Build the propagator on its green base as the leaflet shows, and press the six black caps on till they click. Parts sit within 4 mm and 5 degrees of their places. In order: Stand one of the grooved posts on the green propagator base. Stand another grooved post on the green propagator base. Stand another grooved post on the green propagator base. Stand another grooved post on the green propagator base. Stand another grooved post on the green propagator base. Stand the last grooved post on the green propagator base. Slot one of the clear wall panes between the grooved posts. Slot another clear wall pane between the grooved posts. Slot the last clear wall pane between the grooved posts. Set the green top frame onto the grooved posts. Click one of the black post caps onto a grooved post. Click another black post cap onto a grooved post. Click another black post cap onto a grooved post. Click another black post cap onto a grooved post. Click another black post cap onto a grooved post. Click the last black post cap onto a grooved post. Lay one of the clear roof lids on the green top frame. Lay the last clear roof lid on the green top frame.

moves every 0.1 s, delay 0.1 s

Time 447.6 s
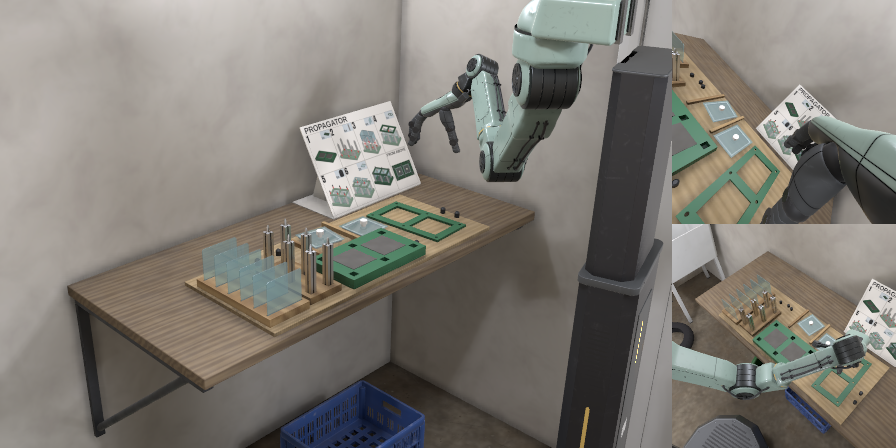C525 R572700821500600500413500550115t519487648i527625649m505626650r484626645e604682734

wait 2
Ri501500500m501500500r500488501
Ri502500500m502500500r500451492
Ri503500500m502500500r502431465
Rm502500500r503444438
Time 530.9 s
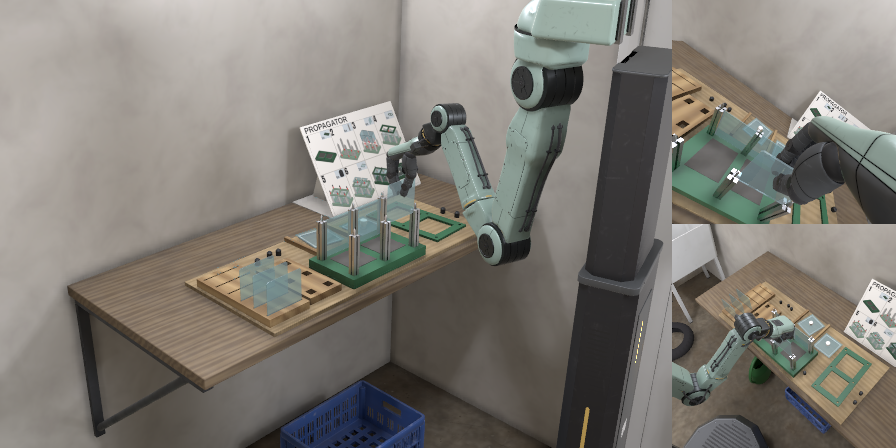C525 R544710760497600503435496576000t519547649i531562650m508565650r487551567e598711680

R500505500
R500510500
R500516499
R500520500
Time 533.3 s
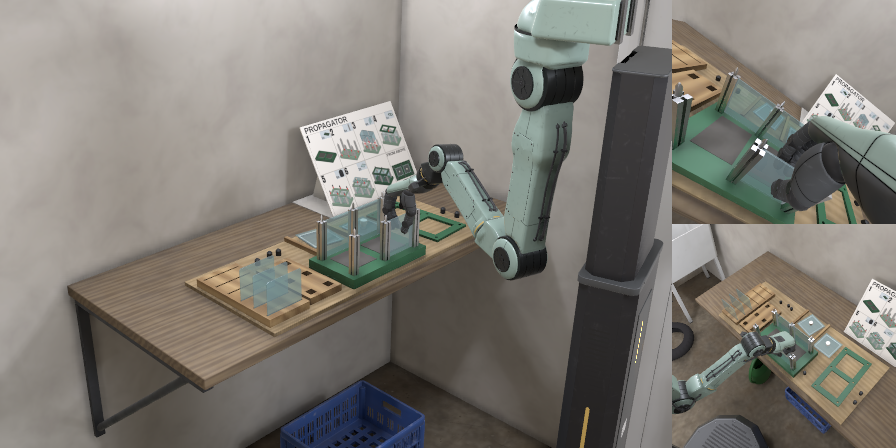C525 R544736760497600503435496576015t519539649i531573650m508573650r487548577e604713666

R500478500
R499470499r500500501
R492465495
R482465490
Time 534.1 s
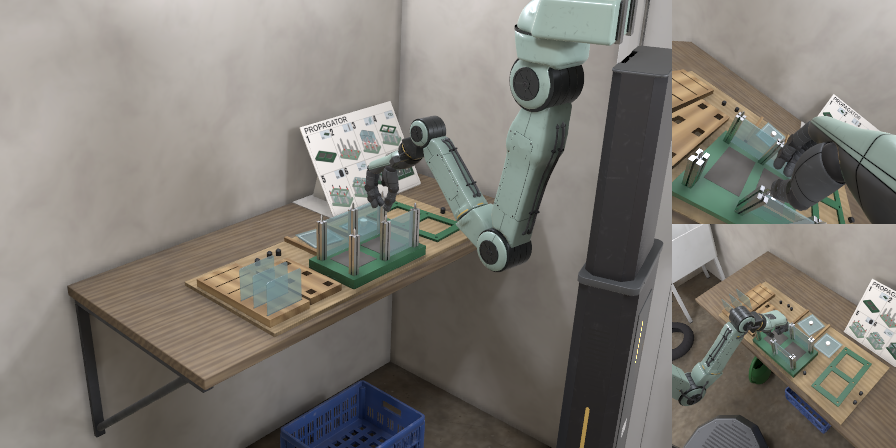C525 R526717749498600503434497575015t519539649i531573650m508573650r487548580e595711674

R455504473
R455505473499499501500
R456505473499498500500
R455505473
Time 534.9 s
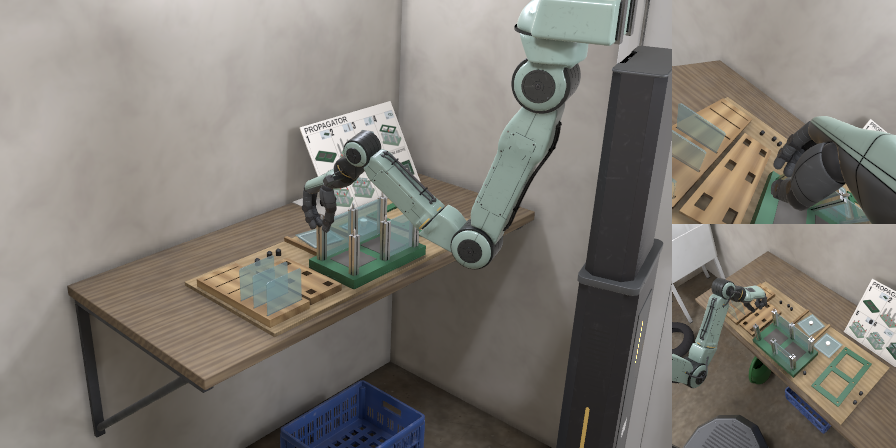C525 R486722725499600501432499573015t519539649i531573650m508573650r487548580e578708674

R455505473499499500500
R454505473
R455505473500499500500
R457505473500498500500
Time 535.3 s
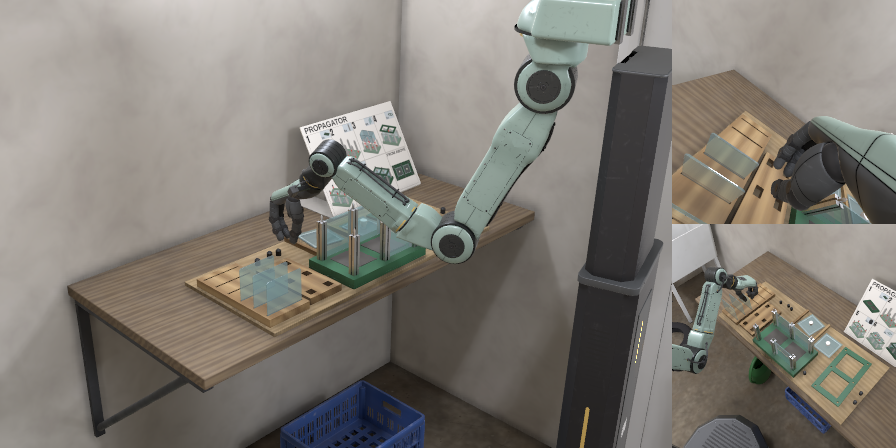C525 R469724714500600500431500572015t519539649i531573650m508573650r487548580e569705673

R461510476
R467517481
R480524489499499501500
R493529496
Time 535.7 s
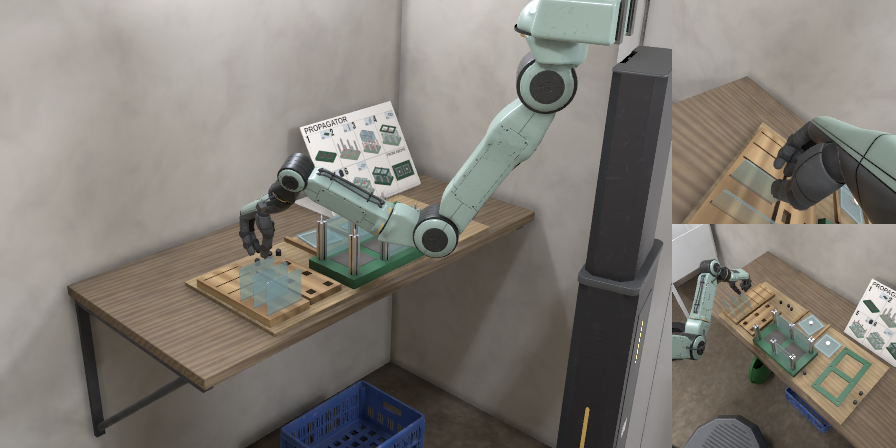C525 R452731704501600500430501571015t519539649i531573650m508573650r487548580e557699670

R500527500
R501522501
R501516501
R501511501
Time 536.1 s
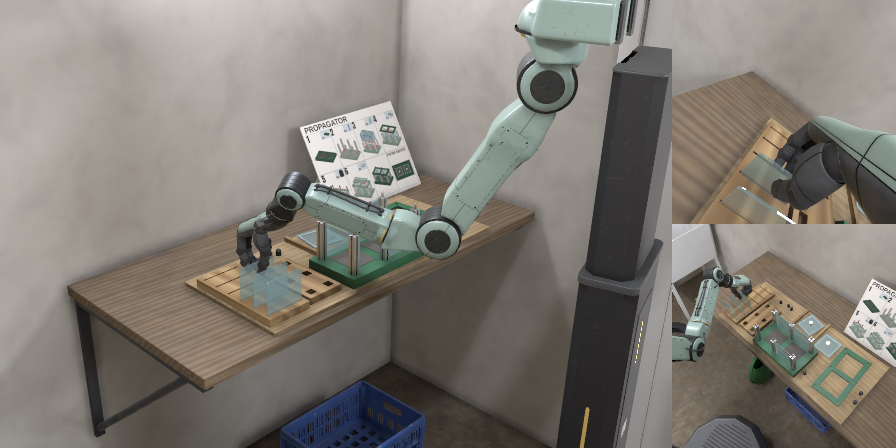C525 R452741704500600500429501571015t519539649i531573650m508573650r487548580e559701670

hold
hold
R500500500
hold
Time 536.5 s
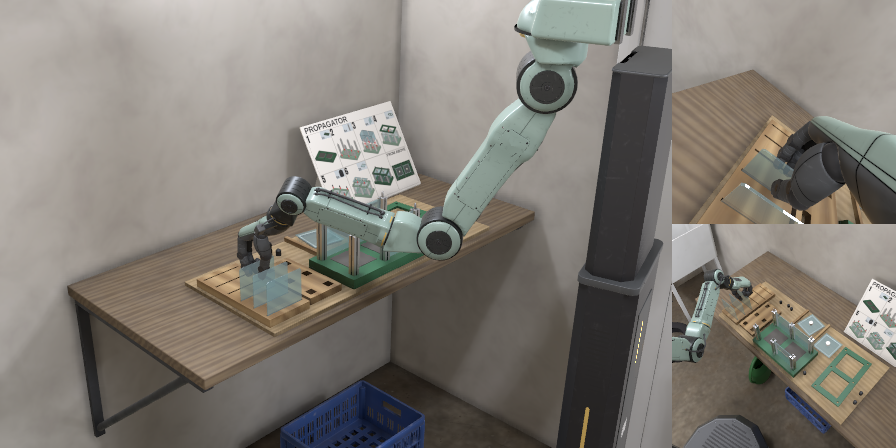C525 R452742704500600500429500571015t519539649i531573650m508573650r487548580e560701670

R500500500t500502500i500497500m500498500
R501501500t500506500i500494500m500495500
R501502500i500494500m500495500
R501501500501500501500t500505500i499493500m500495500
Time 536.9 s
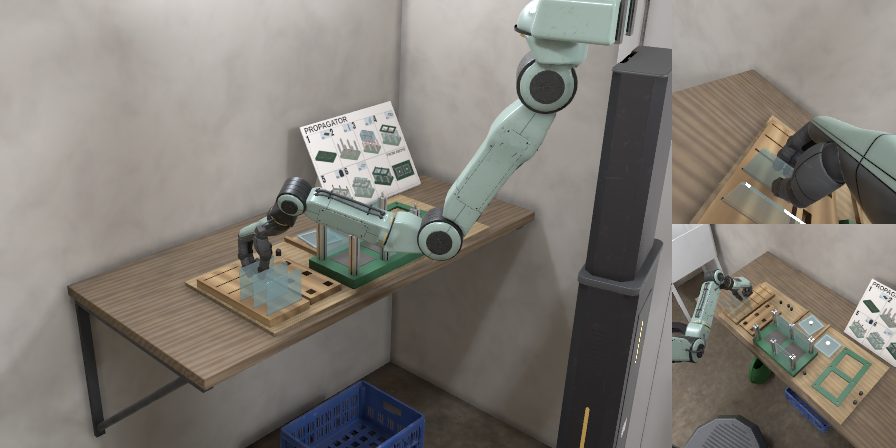C525 R452743704500600500429500571005t519544649i531568650m508569650r487548580e560701670

R500500500t500505500i499493500m500495500
R500500500500500500500t500505500m500494500
Rt501504498i500497498m500499499
Rt501510496i499495497m499498498r500500497
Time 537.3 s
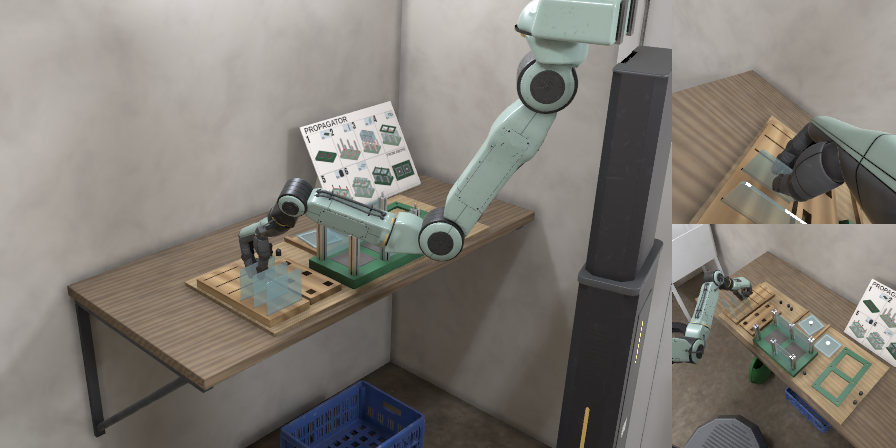C525 R452743704499600500429499571000t519546650i531564651m509565650r487548580e560701670

Rt502516494i498493497m499495497r500500496
R500499500i498492497m499494497
R500494500t502515495i498491497r500500497
R500486500r500500497
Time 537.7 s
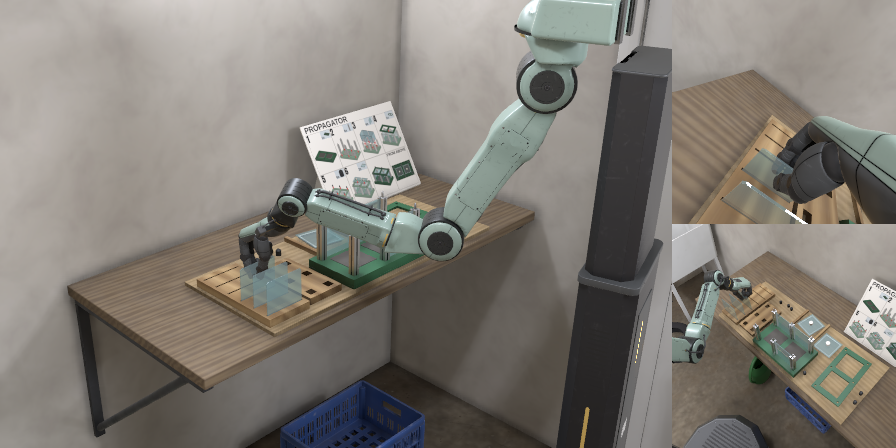C525 R452742704500600500429500571000t519547648i531564650m508565649r487549575e560701670

R500477500r500500497
R502470501r500501497
R508462503r500501497
R516457507500500500500
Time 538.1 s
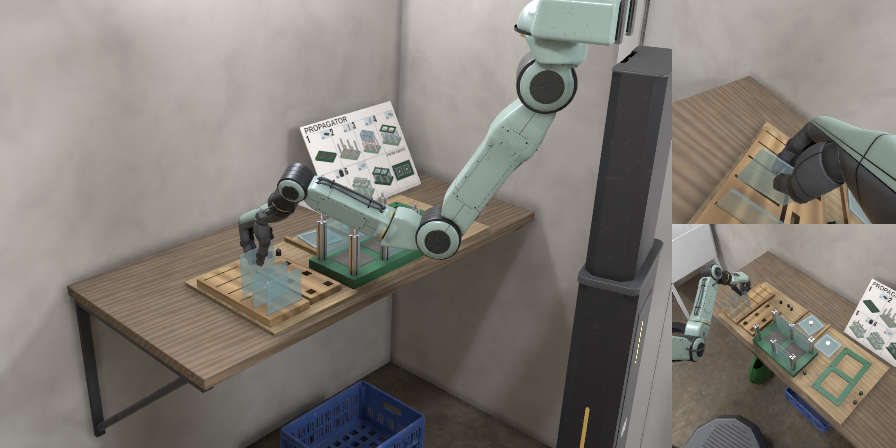C525 R454729705499600501429499571000t519547648i531564650m508565649r487549571e559700670

R526460513501500500500r500501497
R535466517
R542474520500500500500
R545480522r500502499
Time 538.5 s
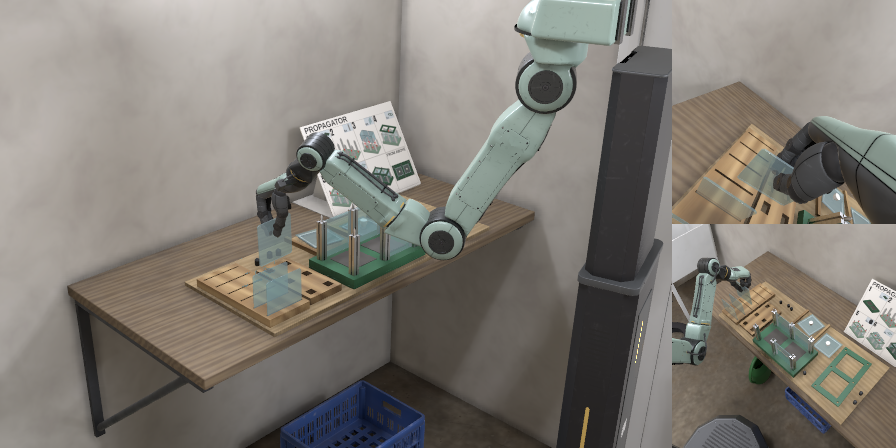C525 R468714712497600502429497571000t519547648i531564650m508565649r487550568e564703673

R547485522500500499500
R548487522
R548489523501500499500
R548489523
